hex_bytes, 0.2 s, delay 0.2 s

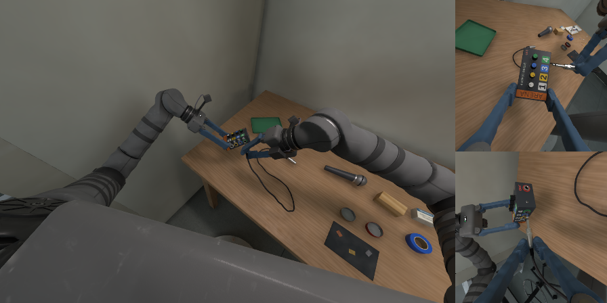R 70 435 315, -58 76 30, 74 65 -19, 11. L -11 483 414, 77 62 -18, 0 -28 -96, 59. Camera 1417, 0 81 59, 100 0 0

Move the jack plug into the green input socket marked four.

8337FF81A7F77C57F9FFF8008008008008008009A9
